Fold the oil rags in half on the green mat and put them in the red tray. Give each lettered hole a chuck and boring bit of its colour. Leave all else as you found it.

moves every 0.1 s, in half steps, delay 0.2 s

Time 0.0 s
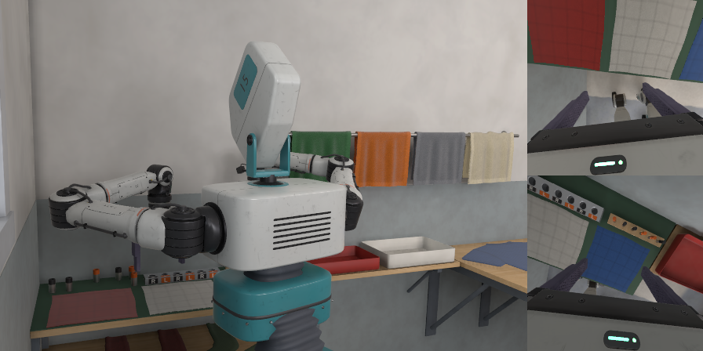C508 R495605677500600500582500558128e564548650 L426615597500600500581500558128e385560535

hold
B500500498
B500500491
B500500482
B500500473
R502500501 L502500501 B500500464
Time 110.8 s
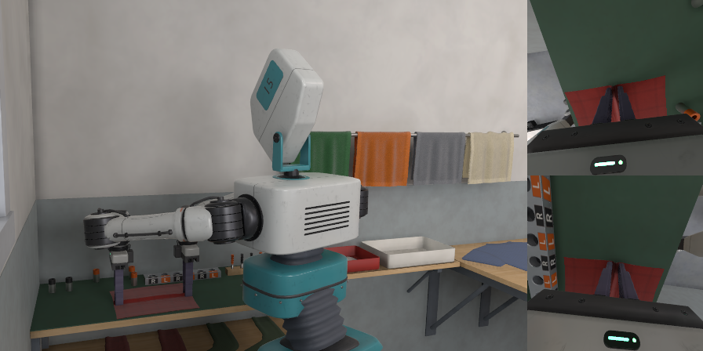C508 R439653642500600499536500407010e510569663 L388653621499600500465500594010e400576547

hold
R500506500500500500497 L500506500500500500497
L498506499500500500497
hold
hold
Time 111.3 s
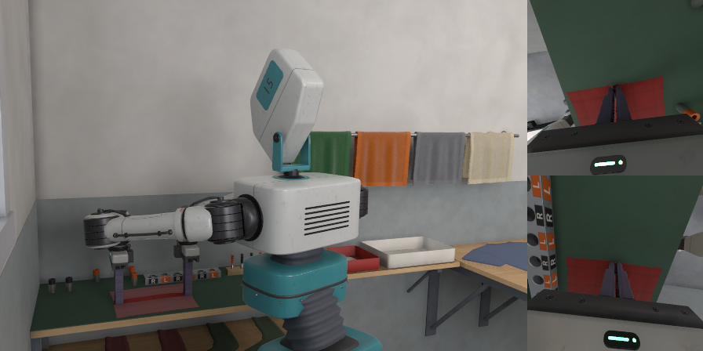C508 R439653642499600500536500407004e510569663 L388653621499600500465499594005e400576547

R502504501498500499495 L500506500498500499495
hold
hold
hold
hold
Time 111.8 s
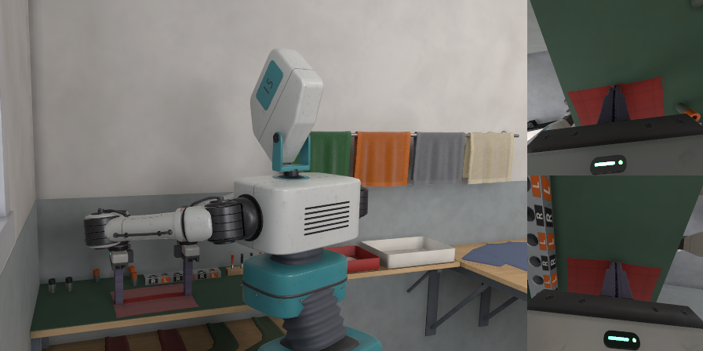C508 R439653642499600499536499407002e510569663 L388653621499600500465500594002e400576548

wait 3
R502494501501500498500 L500494500
R502482501 L500484500
R500472500 L497472501
R500468500 L498466499
R500466500 L500464500
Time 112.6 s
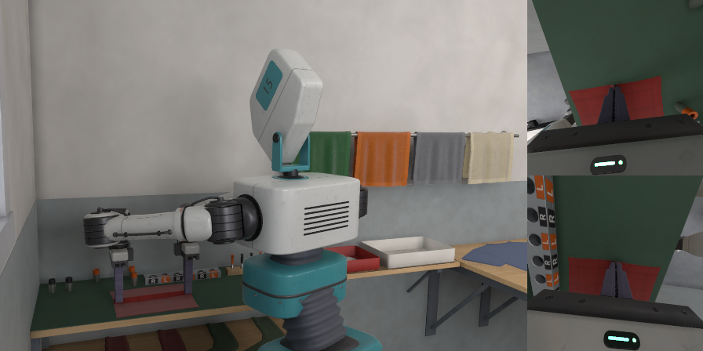C508 R440651642500600499536499407002e510568663 L388651621500600500465500594002e400575547

R499462502 L499464502
R499460502 L499462502500500500500
R499460502 L499460502
R498460506502500501500 L498458506502500501500
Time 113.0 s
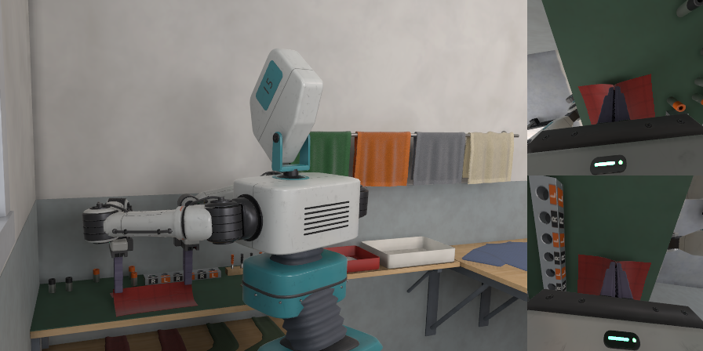C508 R439643642500600499536499407002e510563664 L388643621500600500465500594002e400572547

R498460512 L496460511
R494460515502500501500 L494460517502500501500
R494462521 L493460525502500501500e504478519
R493464523504500501500 L490464526504500501500e505478519
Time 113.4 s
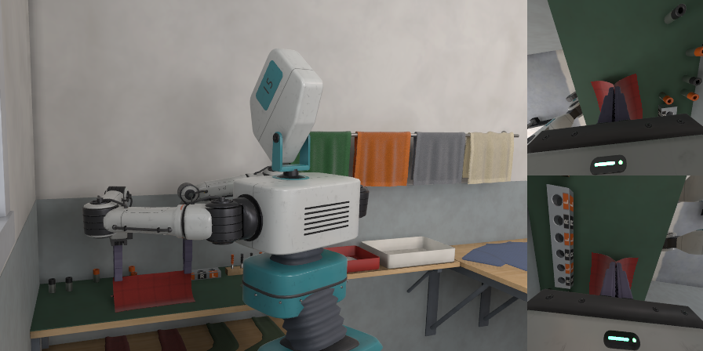C508 R439634644499600500536500407002e511559664 L387634623499600501465499594002e400569548

R493466525e500476496 L490468526
R491470524504500500500 L490470526504500501500
R491474524504500500500 L489472528
R490478526504500501500 L490478526503500503500
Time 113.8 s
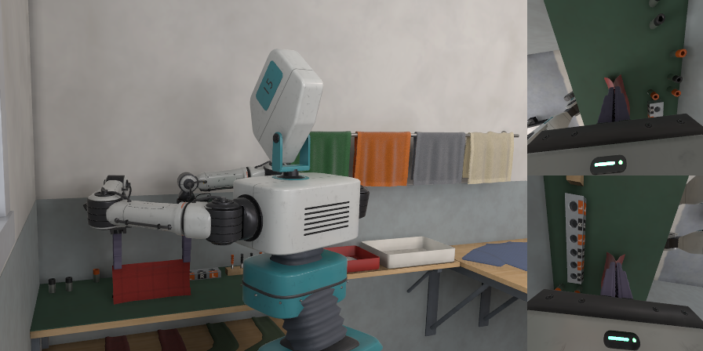C508 R437626649499600502536502407002e511554664 L385626629499600503465497594002e401564552

R490480526504500501500 L490482526503500503500
R491486524504500501500 L491484524504500501500
R492488521504500501500 L492488521504500501500
L496494511
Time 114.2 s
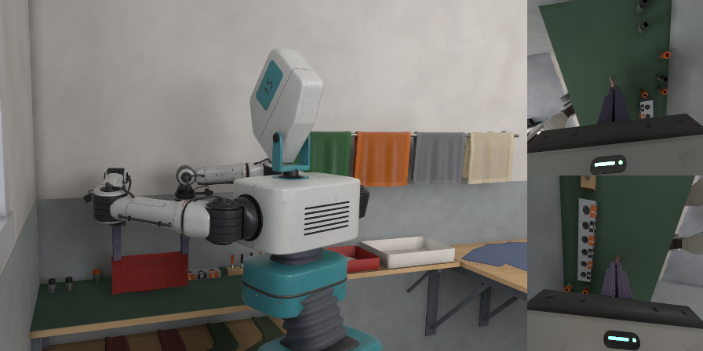C508 R435621654498600504535505407002e510552662 L383622634498600505465495594002e402562558

R499498504 L499498504
hold
L500500500
hold
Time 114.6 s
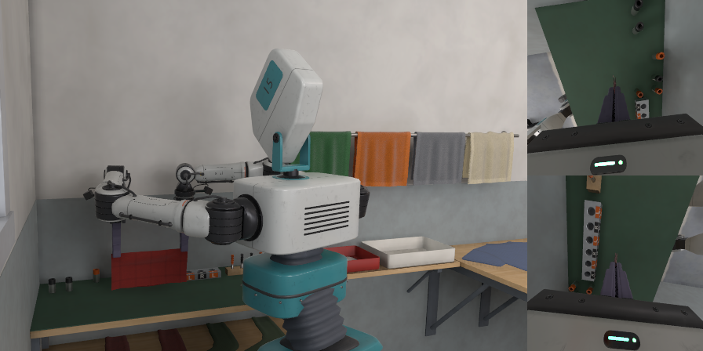C508 R434620656498600506535506407002e510551662 L382620636497600507465493593002e403561560

hold
hold
hold
hold
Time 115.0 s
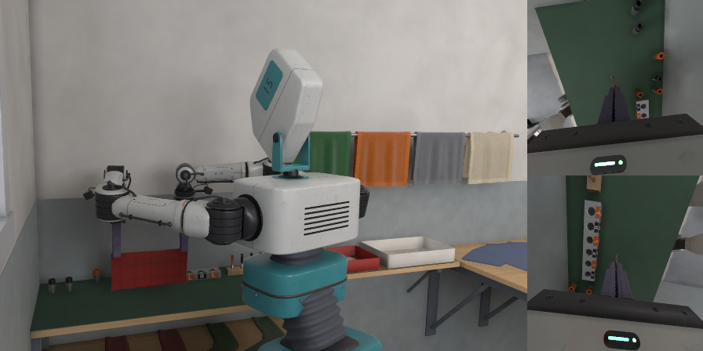C508 R434620656498600506535506407002e510551662 L382620636497600507465493593002e403561560

hold
hold
R501506498502500501500 L501508498
R501514496 L501514496502500501500
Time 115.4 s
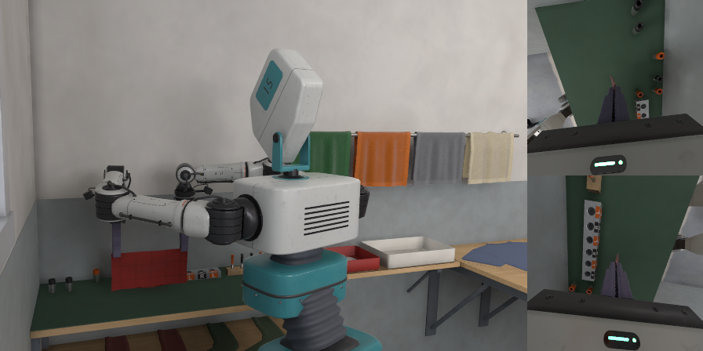C508 R434620656498600506535506407002e510551662 L382620636497600507465493593002e403561560

R502518494502500501500 L502516494504500501500
R504516491504500501500 L504516491
R505514487504500501500 L505516487504500500500
R506514483504500501500 L504514484506500500500
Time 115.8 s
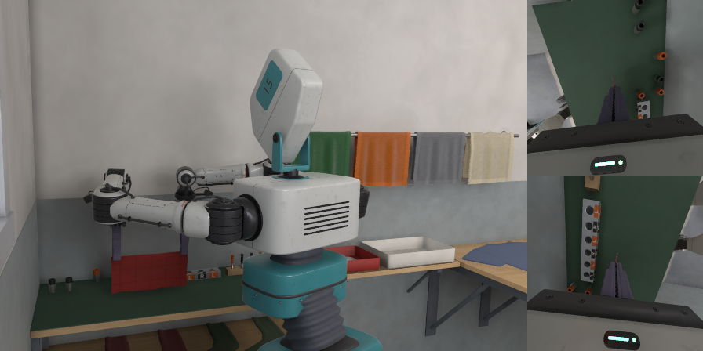C508 R434623655497600507535508407002e510552662 L383623635496600508465491593002e402563558

R508514479504500501500 L507512481506500502500
R509512478506500502500 L509512478504500501500
R509514478506500502500 L509514476504500501500
R509516478504500501500 L509516478506500502500
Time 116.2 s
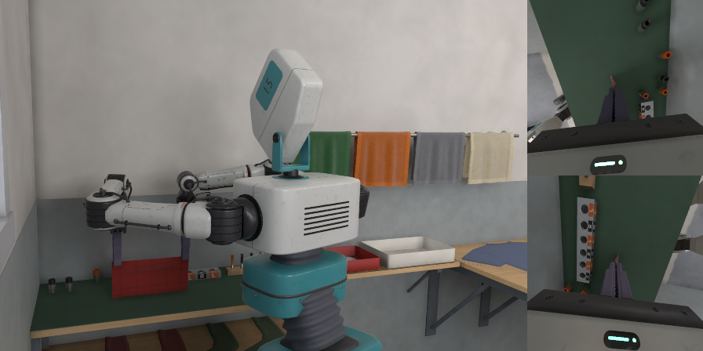C508 R436626652496599510535511407002e511552663 L384625632495599512465488593002e400565551

R509516478504500501500 L507518477506500502500
R509518478506500502500 L507518477504500500500
R509520476506500502500 L509520478504500500500
R509520476506500500500 L509520478506500502500
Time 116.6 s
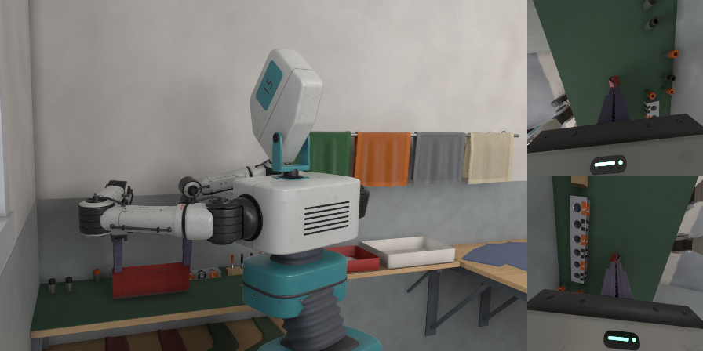C508 R438629647494599514535516408002e511552663 L386629627494599516466483592002e399567542

R507520477506500500500 L509522478506500502500
R507522477504500501500 L507522477506500502500
R508524479504500501500 L506524479506500502500
R509524482506500502500 L508522479506500502500
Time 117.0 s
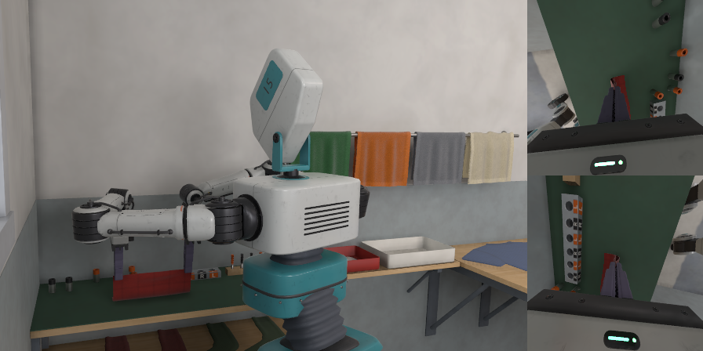C508 R440634641493598519534520408002e510552662 L388634621493598519466479592002e398569535

R508524479506500502500 L508524479504500501500
R505522481506500502500 L507524481504500501500
R506522483506500502500 L505524482506500502500
R506522483506500502500 L505522482506500502500
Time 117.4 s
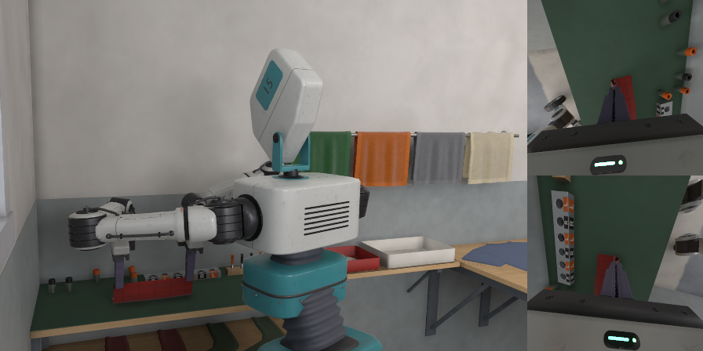C508 R441639637492597522534524409002e509553661 L389639618491597523466476591002e399571527

R506522483504500501500 L506522485506500502500
R506522485504500501500 L506522485506500502500
R505520487506498502500 L505520487
R505520487506498502500 L504520489504500500500
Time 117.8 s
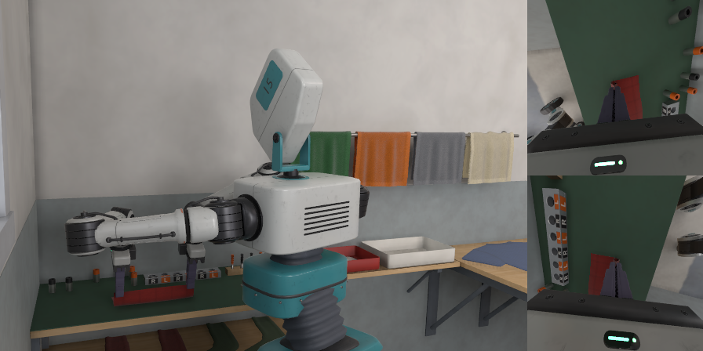C508 R443644634490596526534528410002e507555659 L391644614489596526466472590002e400573521

R504518489504500501500 L504518491506500502500
R504516491504500501500 L504516491506500502500
R504514491504500501500 L504516491504500501500
R503514493504500501500 L501514492504500501500
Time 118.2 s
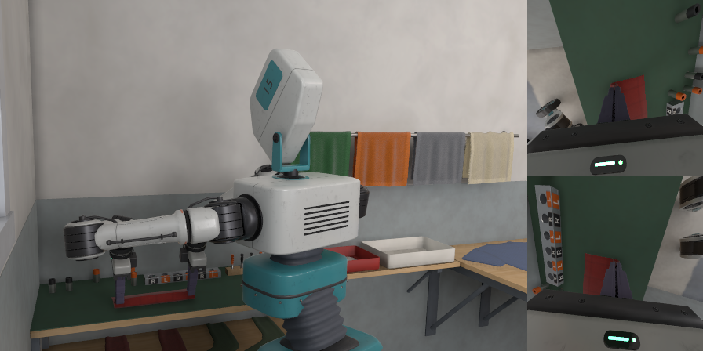C508 R444648631488595529534531411002e505557656 L392649611488595530467467589002e401574517

L502508494
R500502500 L501502498
R500500500
hold
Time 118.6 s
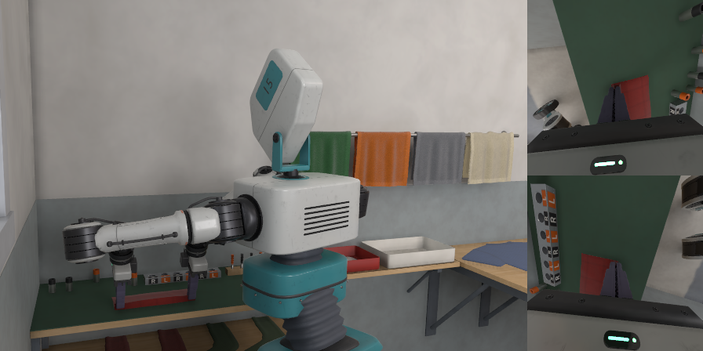C508 R444651629488594531534534412002e504558655 L392651610488594532467465588002e401575514

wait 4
R501496498500500500518 L501496498498500499518
R502490494498500499525 L502492494496500499526
R504488491494500498500 L504488489494500498500
R505488487491500496514 L506488485491500496529
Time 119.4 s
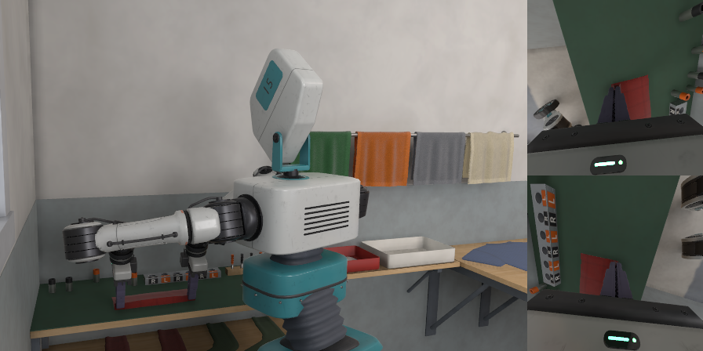C508 R444650629488594531533533412002e504558655 L392650609488594532467466588002e401574514

R505486487487500495500 L505486487487500495500
R504484489487500495500 L504484491487500495500
R503484493487500495500 L503484493487500495500
R501482492487500495503 L503484493487500495503
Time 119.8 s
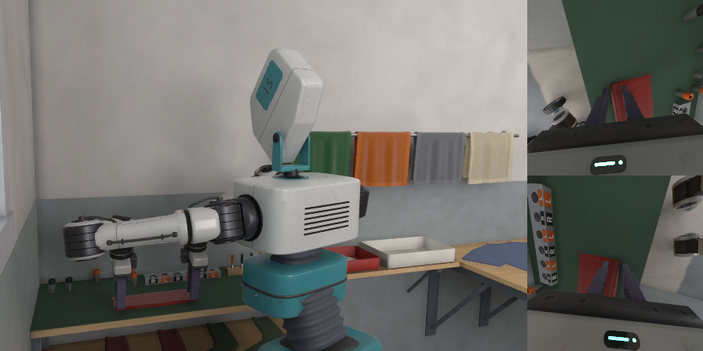C508 R445647626490596524534526410031e505557657 L393648607491596525466473590031e401573515

R502484494487500495500 L502484494486500497500
R501488496489500496500 L501486496488500498500
R501494498 L501492498494500498500
hold
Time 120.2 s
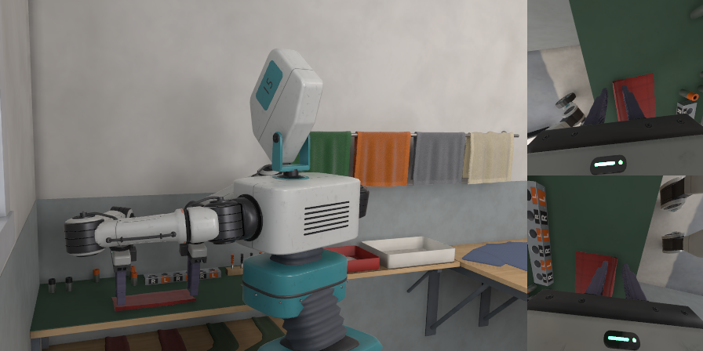C508 R446644625494599515535516408034e507557659 L394644605494599515465483592034e400572520

hold
L500500500
hold
hold
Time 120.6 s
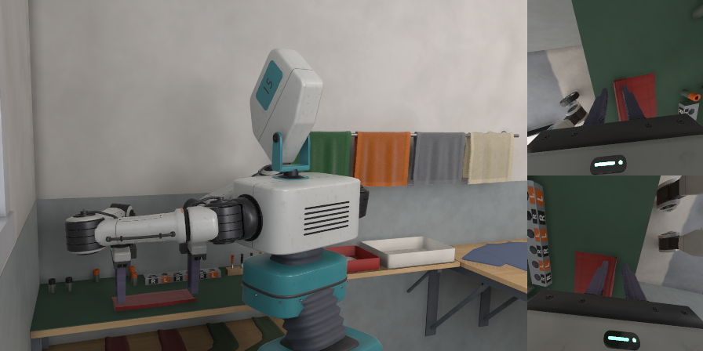C508 R446643625495599512535513407034e508557660 L394643605495599513465486593034e399572521

hold
R502502501
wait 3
R497504503498500499500 L499506504498500499500
R495510507496500499500 L496512509496500499500
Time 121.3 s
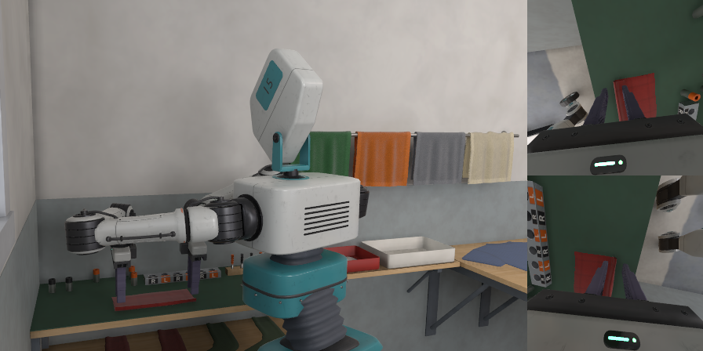C508 R446643625495599512535513407034e508557660 L394643605495599513465486593034e399572521

R497516507494502498500 L496516511494500498500
R497518507494502498500 L497518507493500497500
R496520505496500499500 L499522504
R497522501496500499500 L497522501498500499500
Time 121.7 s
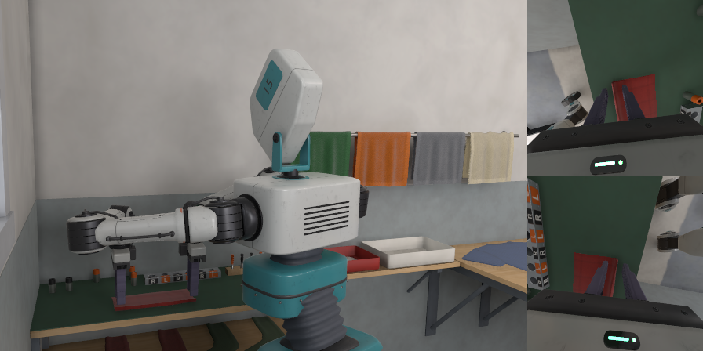C508 R445646626496599509535510407034e508559661 L393646607496599510465490593034e399572524

R500522500 L497522501498500499500
R500522500 L499522502e500502506
R500522500 L502522501498500499500e500500506
R501516498498500499500 L500516500
